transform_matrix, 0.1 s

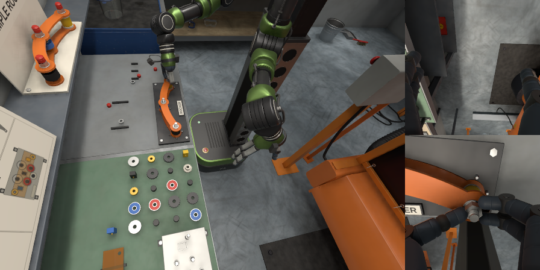R 408 72 64, 0 -5 -100, 16 -99 5, 12, tips 0 -14 127, 12 15 130, -12 15 130. L 161 541 130, 3 8 -100, -100 7 -2, 126, tips 0 75 145, 12 -74 147, -12 -74 147. Base. Camera 465 762 702, -21 -50 -84, -97 20 12
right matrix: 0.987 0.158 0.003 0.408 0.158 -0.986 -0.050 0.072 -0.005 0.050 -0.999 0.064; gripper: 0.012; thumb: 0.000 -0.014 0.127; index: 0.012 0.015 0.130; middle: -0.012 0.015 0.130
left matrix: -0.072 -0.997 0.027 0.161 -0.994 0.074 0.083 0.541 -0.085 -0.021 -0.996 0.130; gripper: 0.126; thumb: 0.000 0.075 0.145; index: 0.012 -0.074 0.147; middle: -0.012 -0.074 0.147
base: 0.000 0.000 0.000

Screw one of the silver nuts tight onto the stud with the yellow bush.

right matrix: 0.981 0.192 0.013 0.408 0.193 -0.980 -0.050 0.072 0.003 0.052 -0.999 0.063; gripper: 0.000; thumb: 0.000 -0.008 0.123; index: 0.012 0.008 0.127; middle: -0.012 0.008 0.126
left matrix: -0.072 -0.997 0.027 0.161 -0.994 0.074 0.084 0.541 -0.086 -0.021 -0.996 0.130
